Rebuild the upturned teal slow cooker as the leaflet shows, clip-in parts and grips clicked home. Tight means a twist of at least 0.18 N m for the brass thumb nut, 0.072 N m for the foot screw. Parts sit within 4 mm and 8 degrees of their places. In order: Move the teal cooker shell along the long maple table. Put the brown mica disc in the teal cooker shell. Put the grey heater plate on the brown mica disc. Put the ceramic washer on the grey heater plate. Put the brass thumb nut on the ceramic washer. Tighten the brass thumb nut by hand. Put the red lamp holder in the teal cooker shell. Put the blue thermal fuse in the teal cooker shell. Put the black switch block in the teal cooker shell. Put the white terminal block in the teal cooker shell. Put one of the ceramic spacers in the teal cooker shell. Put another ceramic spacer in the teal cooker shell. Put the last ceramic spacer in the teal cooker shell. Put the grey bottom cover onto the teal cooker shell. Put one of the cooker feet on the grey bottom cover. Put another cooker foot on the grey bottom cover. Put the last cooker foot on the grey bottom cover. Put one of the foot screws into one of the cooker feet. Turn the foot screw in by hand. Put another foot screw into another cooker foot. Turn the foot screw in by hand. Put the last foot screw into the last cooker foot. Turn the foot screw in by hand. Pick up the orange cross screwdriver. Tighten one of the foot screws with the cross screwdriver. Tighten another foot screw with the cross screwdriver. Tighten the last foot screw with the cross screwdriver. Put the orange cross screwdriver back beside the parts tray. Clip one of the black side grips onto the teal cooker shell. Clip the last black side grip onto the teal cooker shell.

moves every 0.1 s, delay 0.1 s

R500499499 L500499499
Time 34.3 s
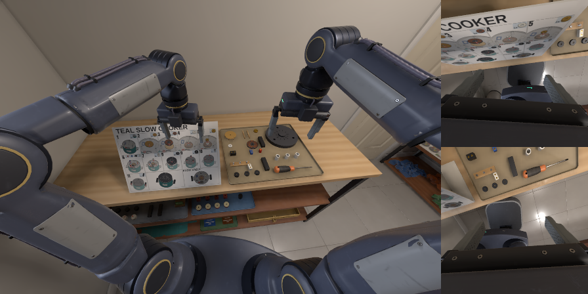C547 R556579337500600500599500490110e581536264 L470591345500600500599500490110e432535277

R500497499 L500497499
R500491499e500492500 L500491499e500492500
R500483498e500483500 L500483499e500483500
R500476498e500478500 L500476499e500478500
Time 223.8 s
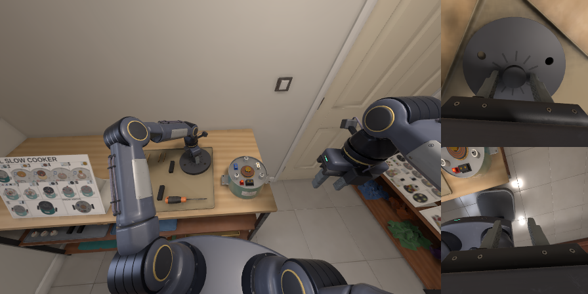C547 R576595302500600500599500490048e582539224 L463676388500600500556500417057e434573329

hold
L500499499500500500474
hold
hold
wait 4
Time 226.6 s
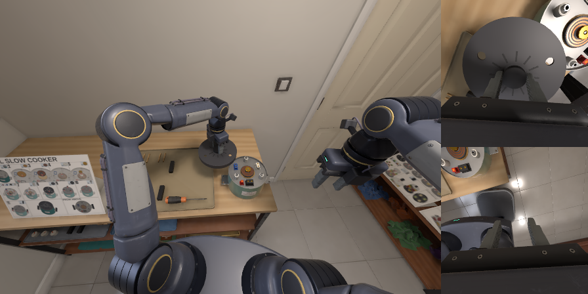C547 R576595302500600500599500490048e582539224 L501634370500600500554500416042e447553316

L547499475500501500500
L547499476
L548499476500501499500
L545500477
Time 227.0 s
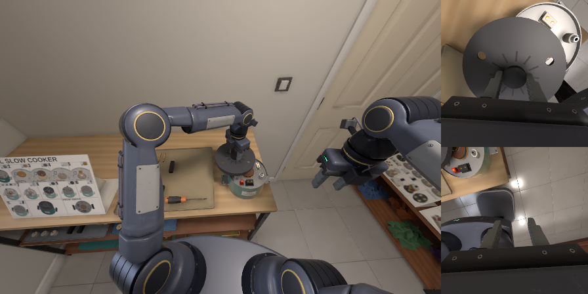C547 R576595302500600500599500490048e582539224 L521634360499600500553500415042e459553316

L538503480500501500500e525507503
L523507487
L510510494
hold
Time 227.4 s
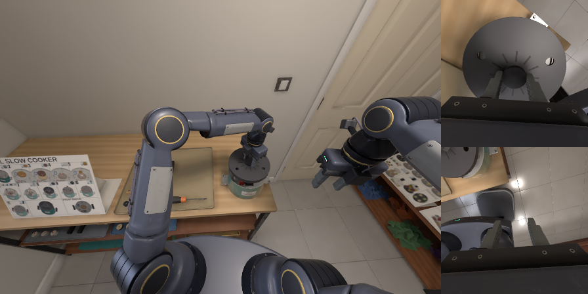C547 R576595302500600500599500490048e582539224 L535636353499600500552500415042e469555317

L499502499
hold
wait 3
L498499499
hold
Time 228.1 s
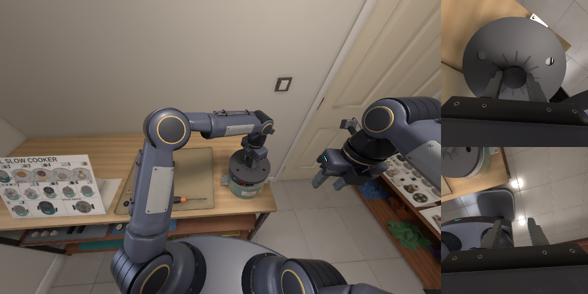C547 R576595302500600500599500490048e582539224 L535638353500600500552500415042e470556317

hold
hold
L499503499
L498507499
L498512499
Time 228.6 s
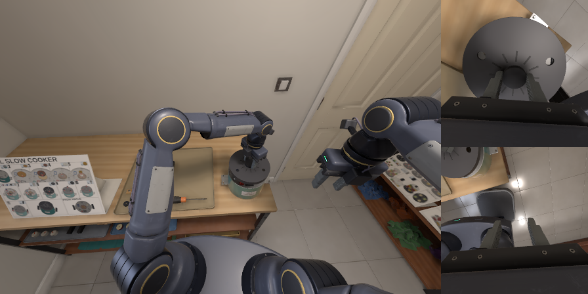C547 R576595302500600500599500490048e582539224 L535639353500600500552500415042e470556317

L498514499500500499500
L499512499
L499508500
L499505500
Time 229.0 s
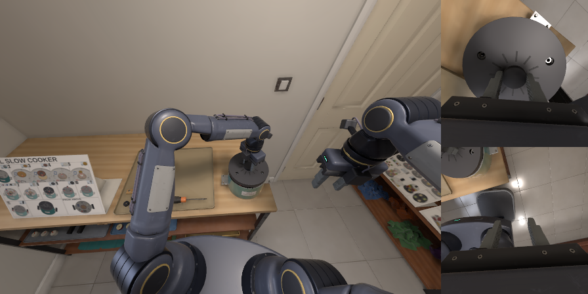C547 R576595302500600500599500490048e582539224 L535645353500600500552500415042e470557319

L499503499
L499501498
hold
L499499499
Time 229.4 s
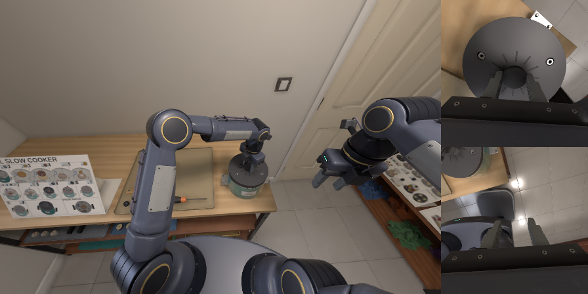C547 R576595302500600500599500490048e582539224 L535646353500600500552500415042e470558319

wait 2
L499501499
L499503499
L499503499
hold
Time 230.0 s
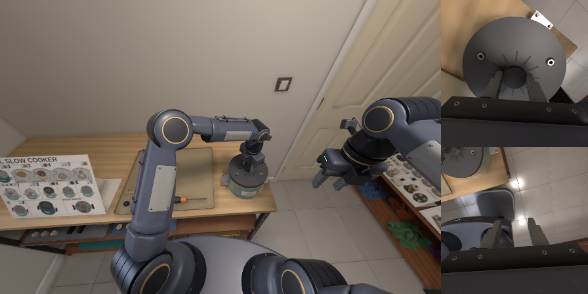C547 R576595302500600500599500490048e582539224 L535647353500600500552500415042e471558320

hold
L499500499501500500510
L499500499501500500507
hold
L499500499500500500500
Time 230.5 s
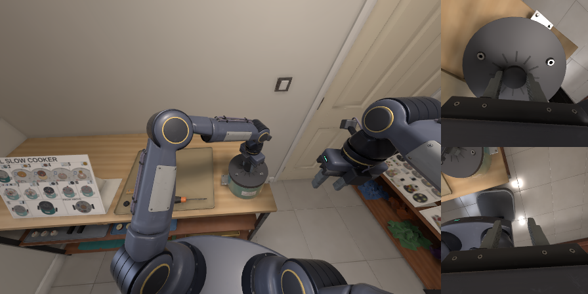C547 R576595302500600500599500490048e582539224 L535647353500600500552500415048e471558320

hold
hold
L499496499
L499489499
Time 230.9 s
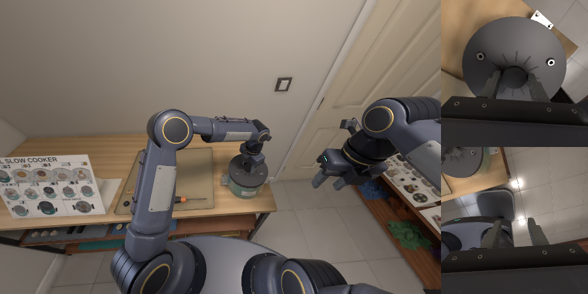C547 R576595302500600500599500490048e582539224 L535647353500600500552500415049e471558320

L492481497
L479474494
L463476492500500500490
L452488489500499500500
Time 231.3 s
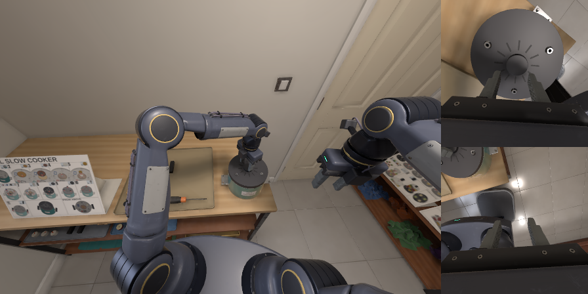C547 R576595302500600500599500490048e582539224 L529639352500600500552500415049e466555317

L446499487
L444503486
L443504486
L444506486
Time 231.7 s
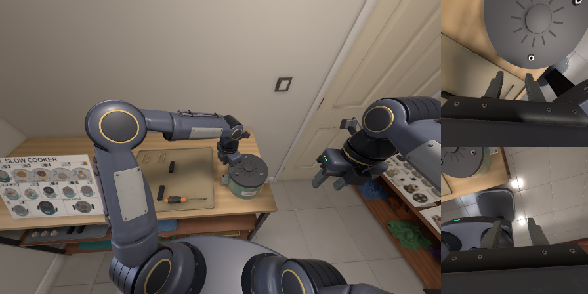C547 R576595302500600500599500490048e582539224 L507638347501600500553500415039e450547308

L444508487500499501500
L446509487
L446511487
L447513487499499500500
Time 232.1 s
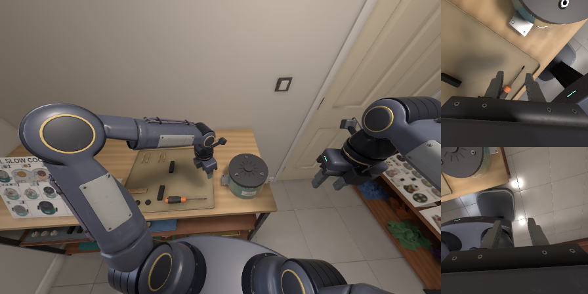C547 R576595303500600500599500490048e582539224 L484642341500600501554500416039e436542298

L446514487
L446514487
L447515487
L446515487
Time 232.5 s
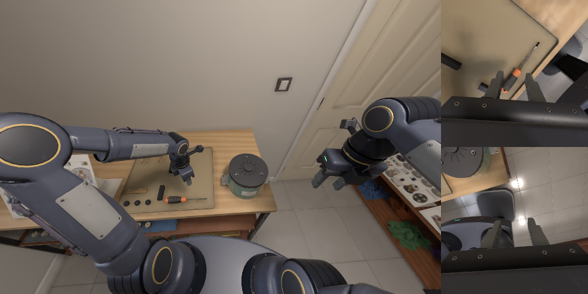C547 R576595303500600500599500490048e582539224 L461649336500600500554500416039e428540288

L447515487501499501500
L448514487
L446515486500499500500
L446515487
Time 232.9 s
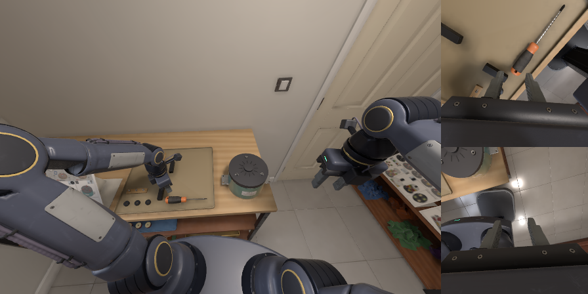C547 R576595303500600500599500490048e582539225 L439655331500600500555500416039e423539280

L448517487
L453520489
L462525490500499501500
L474529494
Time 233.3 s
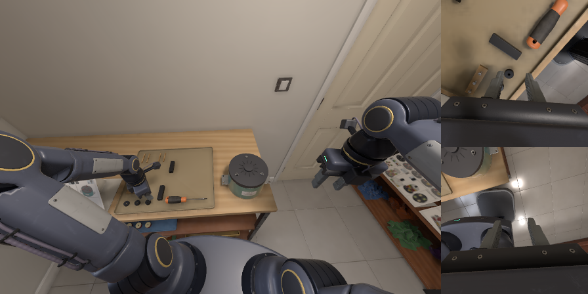C547 R576595303500600500599500490048e583539225 L418663326501600500556500417039e419541279

L485529496
L494523498e489513516
L499513499
L501505499
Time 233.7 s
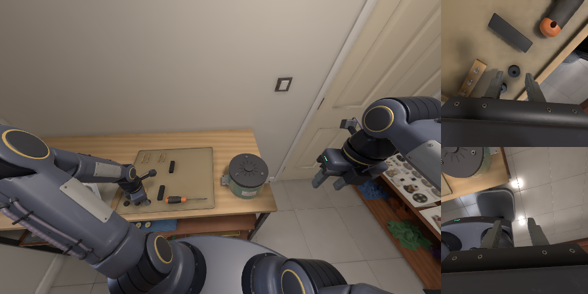C547 R576595302500600500599500490048e583539224 L412675324500600500556500417039e413547287

hold
hold
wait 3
L501500500
hold
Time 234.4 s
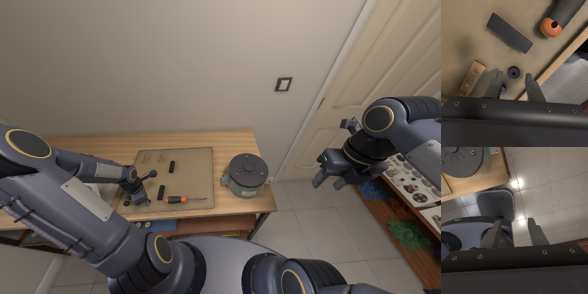C547 R576595303500600500599500490048e583539224 L412675324500600500556500417039e413547288

hold
hold
L499505499
L498510499
L498513499
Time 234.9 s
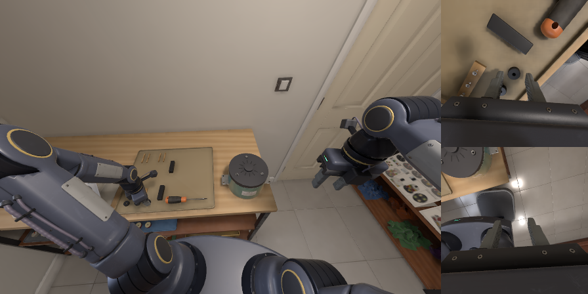C547 R576595303500600500599500490048e583539225 L412676324500600500556500417039e413548289

L500512499
L500507499
hold
hold
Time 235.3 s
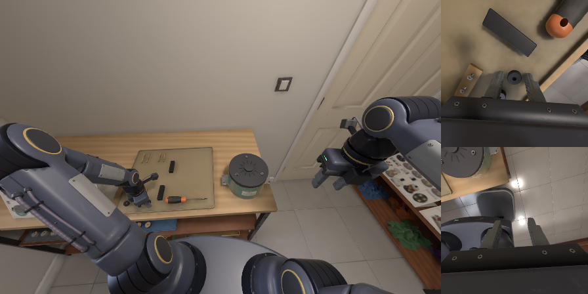C547 R576595303500600500599500490048e583539224 L412681324500600500556500417039e412551293

L501499499500500500475
hold
hold
L500500499
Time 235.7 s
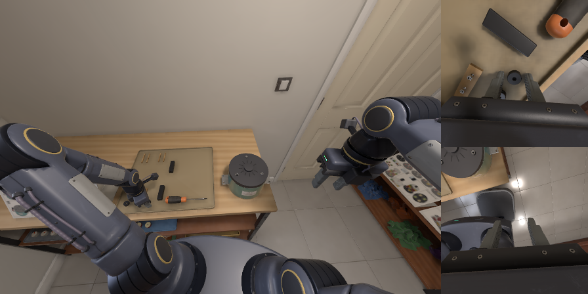C547 R576595303500600500599500490048e583539224 L412681324500600500556500417031e412551293

hold
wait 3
L500494499
L501486500
L505473500
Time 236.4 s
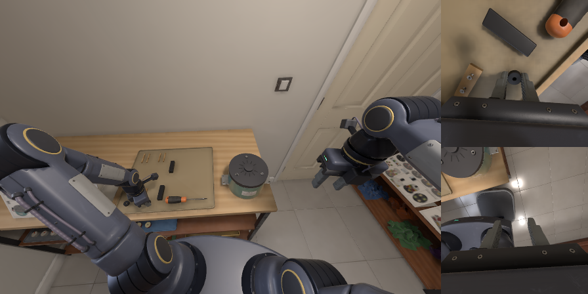C547 R576595303500600500599500490048e583539224 L412680324500600500556500417024e412550292

L510462500
L521458502
L531461504
L540468505
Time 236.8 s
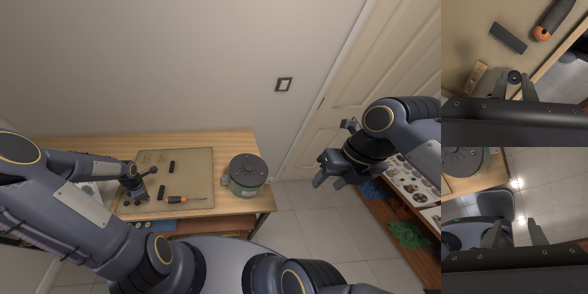C547 R576595303500600500599500490048e583539225 L417666325500600500556500417024e417542281

L545475506
L548478507
L549480506
L549481506500499499500
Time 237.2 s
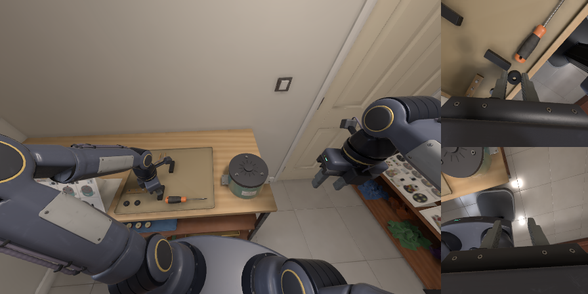C547 R576595303500600500599500490048e583539225 L435654328499600500556500417024e423539276

L549481507
L549481507
L549481506
L549481506
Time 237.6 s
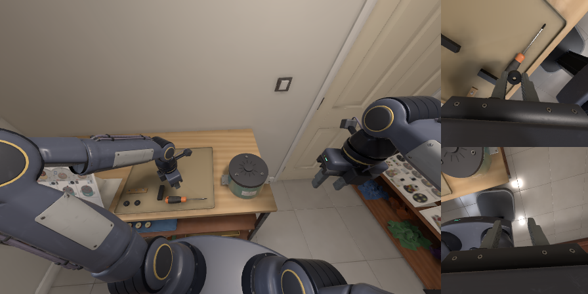C547 R576595303500600500599500490048e582539225 L456646331500600500557500418024e425538278

L550481506
L550482507500499500500
L550484507
L551486507
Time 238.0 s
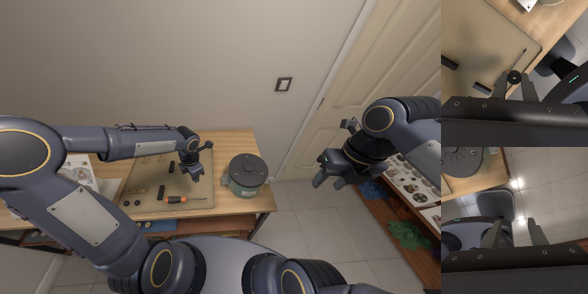C547 R576595303500600500599500490048e582539224 L477638334500600500557500418024e430539286

L552487507
L551490507
L552492507
L552494507e531511527
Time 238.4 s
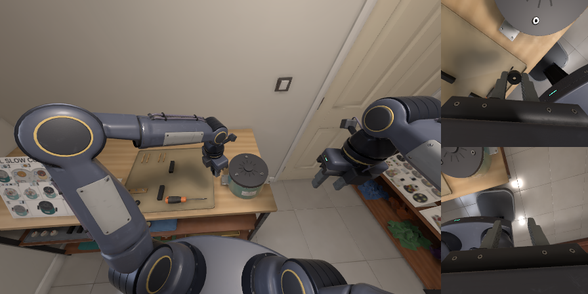C547 R576595303500600500599500490048e582539224 L499633338499600500558500418024e440541298

L553495506
L552497506500499499500
L553498506
L552499507
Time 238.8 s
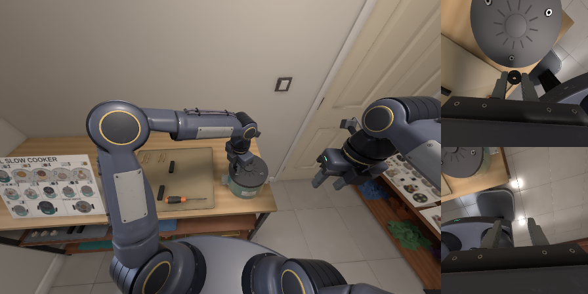C547 R576595303500600500599500490048e582539224 L521631341500600499558500419024e455546308

L552500507501500500500
L548502507
L542504505
L525507503
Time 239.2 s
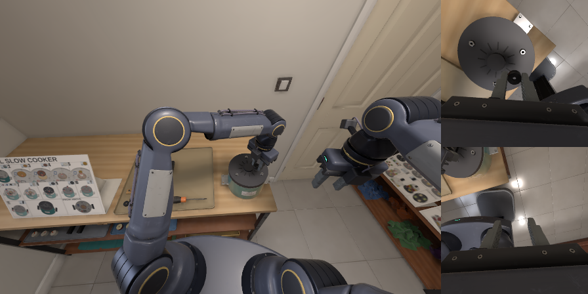C547 R576595302500600500599500490048e582539224 L543631344499600500558500419024e474554314

L511510501
L502507500
hold
hold
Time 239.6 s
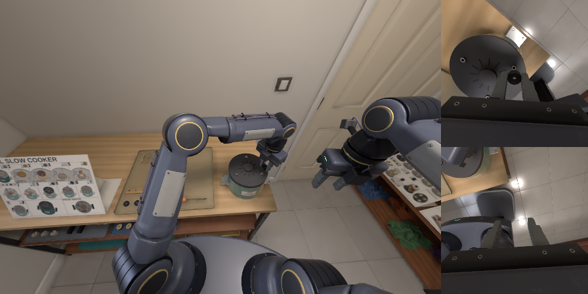C547 R576595302500600500599500490048e582539224 L551635345500600500558500419024e480558315

hold
hold
L498499499
L497499499
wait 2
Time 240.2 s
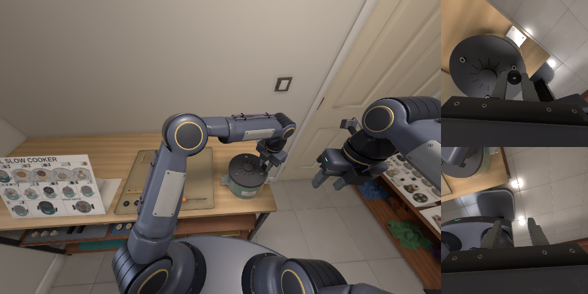C547 R576595302500600500599500490048e582539224 L550635345500600500558500419024e480558315

hold
L499505499
L498513499
L498520499
L498523499
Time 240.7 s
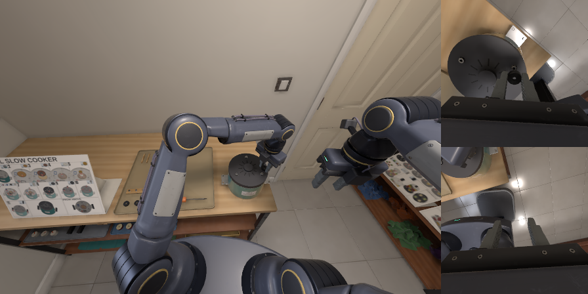C547 R576595302500600500599500490048e582539224 L550638345500600500558500419024e480559316

L498519499
L499512499500500499500
L499507499
L499505499
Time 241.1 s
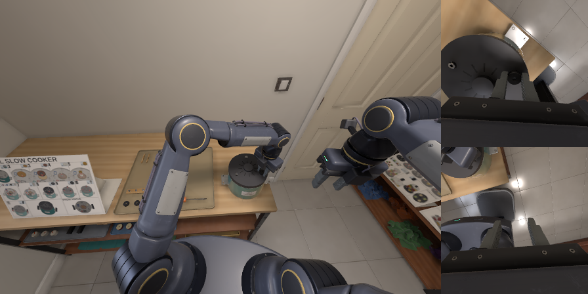C547 R576595302500600500599500490048e582539224 L550645345500600500558500419024e481560318

L499503499
hold
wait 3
L499499499500500500510
L499499499500500500507
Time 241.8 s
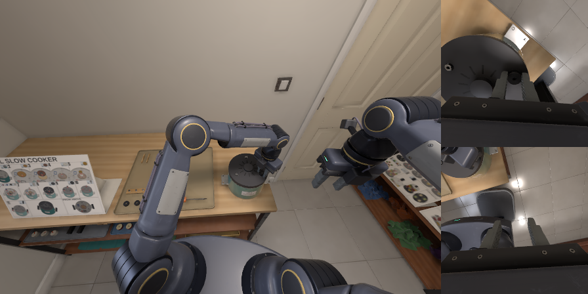C547 R576595302500600500599500490048e582539224 L550647345500600500558500419024e481561318

hold
hold
L498496499
L498490499
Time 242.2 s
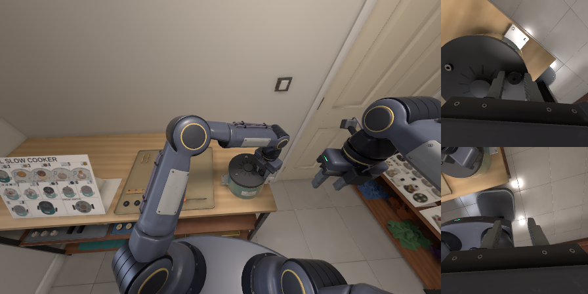C547 R576595302500600500599500490048e582539224 L550647345500600500558500419034e481561318

L492482498e490493498
L482474496e480487495
L467476495500499500508e470481492
L455487493e462479491
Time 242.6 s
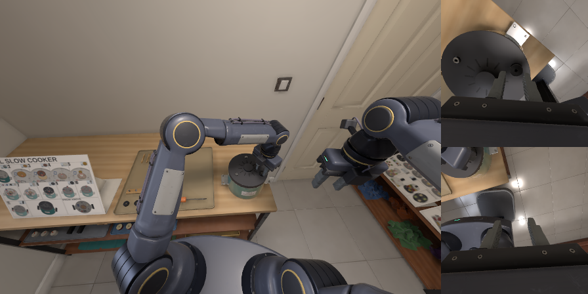C547 R576595302500600500599500490048e582539224 L545639344500600500558500419031e473555316

L447497492500499500500e458481490
L446501492500499500500
L445502492
L446502492500499501500
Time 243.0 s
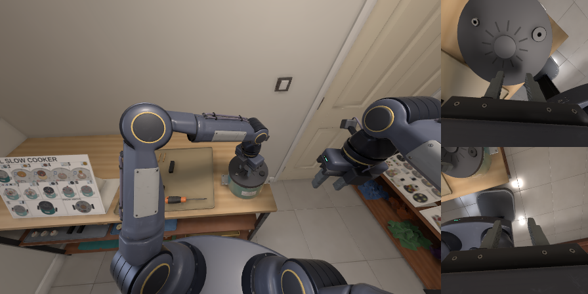C547 R576595302500600500599500490048e582539224 L526637342500600500560500420039e460549312

L446504492
L446505492500499500500
L446506492500498500500
L446506491
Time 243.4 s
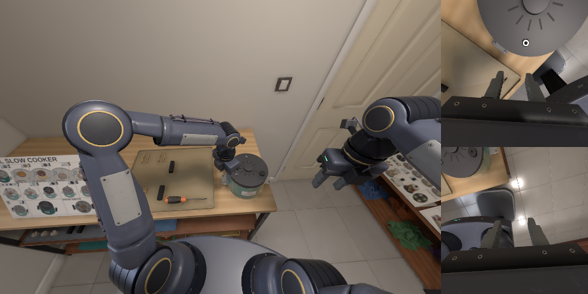C547 R576595302500600500599500490048e582539224 L504639339500600500561500420039e444544303

L447507492
L448508492499499500500
L447510492
L448511492500499501500
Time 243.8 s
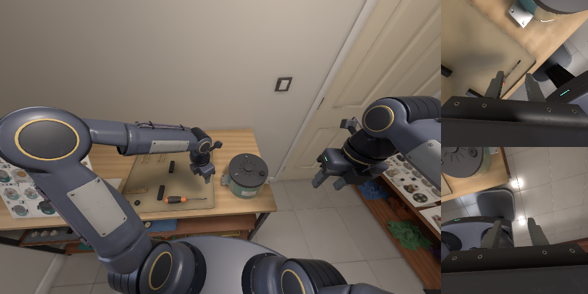C547 R576595303500600500599500490048e582539224 L481643335500600500562500422039e432540292

L448512492
L448512492500499500500
L449512492500499500500
L447512491
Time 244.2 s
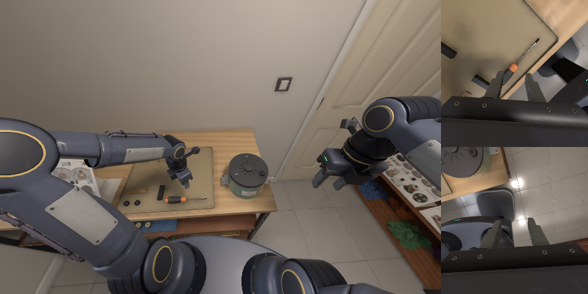C547 R576595303500600500599500490048e582539225 L459648332500600500563500422039e426539282

L448512492500499501500
L448513492500498501500
L449512493
L448512492
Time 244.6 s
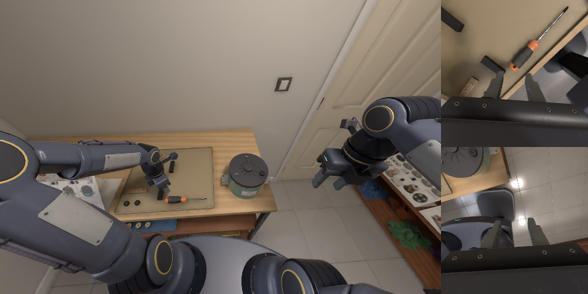C547 R576595303500600500599500490048e583539225 L434654328500600500565500424039e422539276

L448512492500499500500
L448513492
L451515493501499501500
L457520494501499501500
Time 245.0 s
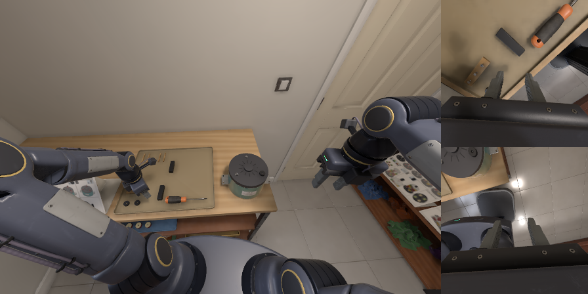C547 R576595303500600500599500490048e583539225 L415659326501600500565499424039e419540276

L468525495
L478530496
L489527498
L496521499
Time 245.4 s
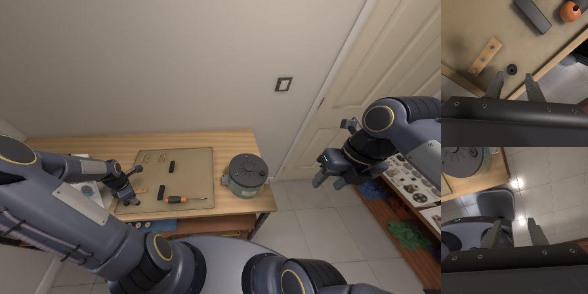C547 R576595303500600500599500490048e583539224 L401669324500600500566500425039e413545282

L499512499
hold
hold
L501499499
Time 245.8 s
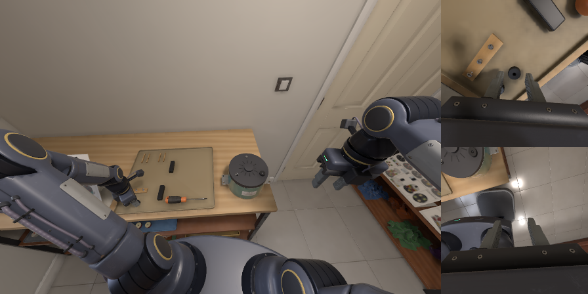C547 R576595303500600500599500490048e583539224 L399676323500600500566500425039e410549287

hold
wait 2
L502500499
hold
hold
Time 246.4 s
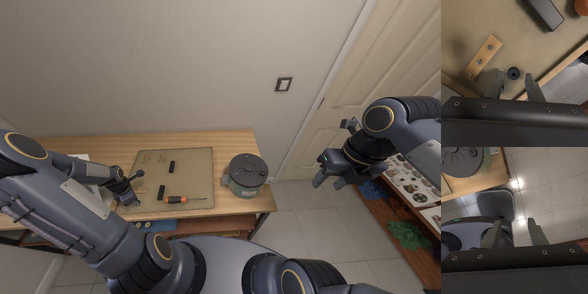C547 R576595303500600500599500490048e583539224 L400676323500600500566500425039e411549287

hold
L499504500500499500500e495504501
L498509500
L498511499
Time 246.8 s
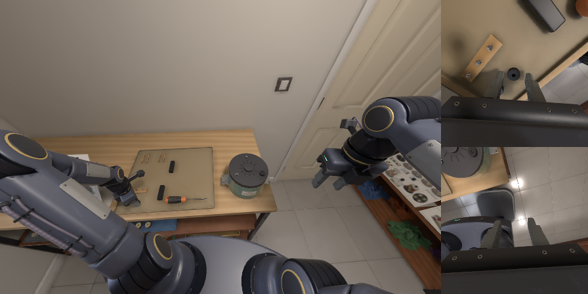C547 R576595303500600500599500490048e583539225 L399677324500600500567500425039e410549287

L499510499
L500506499
hold
hold
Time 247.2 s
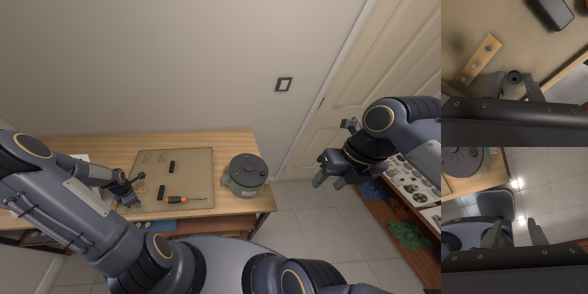C547 R576595303500600500599500490048e583539224 L399681323500600500567500425039e408552290

L500499499500500500475
hold
hold
hold
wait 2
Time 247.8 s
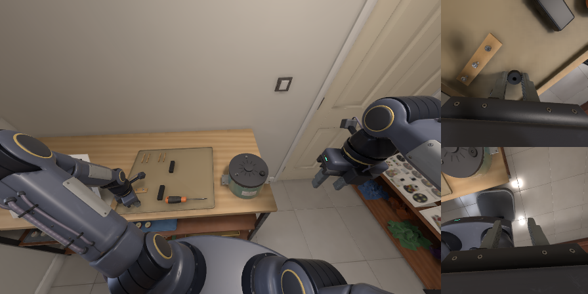C547 R576595303500600500599500490048e583539224 L399681323500600500567500425025e408552290

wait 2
L501493499
L501485500
L505472501
L511463503
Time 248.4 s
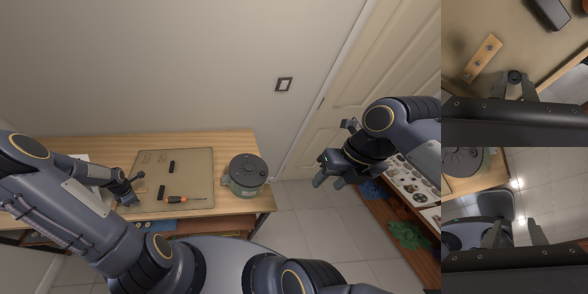C547 R576595303500600500599500490048e583539224 L399678323500600500567500425025e409550288

L522459506
L533461510
L541469513
L546477515
